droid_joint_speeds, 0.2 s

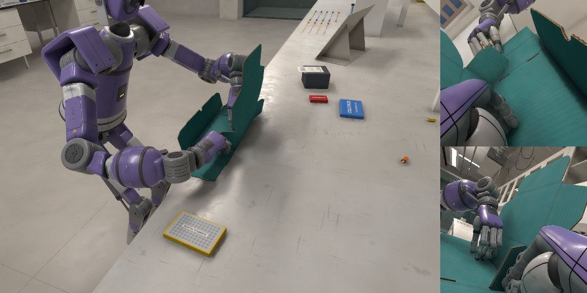R joints 55 43 -21 82 124 -66 -65, 523 -161 929, 5 70 -71, 37 65 67, 0, tips 15 47 122, 22 51 126, 7 49 125, -13 51 122. L joints 75 28 -42 101 70 -81 -32, 513 40 918, 10 1 -99, -18 98 -1, 40, tips 14 -19 124, 20 -74 125, 4 -74 125, -12 -75 122. Torso joints 412. Base. Camera 836 -922 1479, -31 77 -55, 93 36 -2

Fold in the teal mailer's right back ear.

[-0.45, 0.20, 0.01, 1.08, -0.51, 0.98, 0.20, 1.00, -0.004, -0.011, 0.008, 0.000, 0.008, 0.005, 0.000, 0.005, 0.003, 0.000, 0.000, 0.000, 0.00, 0.00, 0.00, 0.00, 0.00, 0.00, 0.00, 0.62, 0.000, 0.000, 0.000, 0.006, -0.001, -0.001, 0.000, 0.000, 0.000, 0.000, 0.000, 0.000, -0.001, 0.000, 0.000, 0.00]
